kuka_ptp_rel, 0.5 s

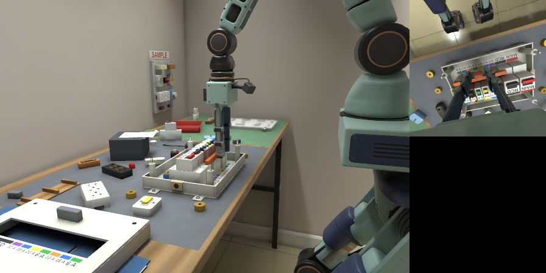R joints -1 23 0 128 0 29 1, 400 4 863, 0 0 -100, 0 100 0, 37. Torso joints 339. Base. Camera 140 797 1093, 36 -90 -23, -93 -36 -2

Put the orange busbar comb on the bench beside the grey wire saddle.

PTP_REL {A1 0.13, A2 1.16, A3 0.00, A4 0.03, A5 0.00, A6 -1.18, A7 -0.13}
